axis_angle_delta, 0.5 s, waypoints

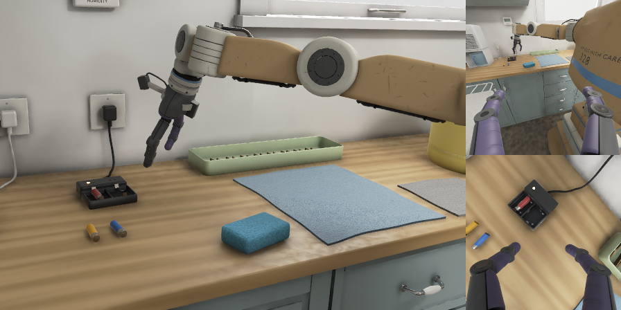R 410 -786 110, 19 -33 -93, -70 -70 10, 75, tips 0 -47 146, 0 45 147. L 313 101 218, -22 -95 -23, -97 23 -1, 126, tips 0 75 146, 0 -74 147. Camera 739 160 411, -44 -85 -29, -89 45 4

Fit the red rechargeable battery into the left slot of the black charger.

done
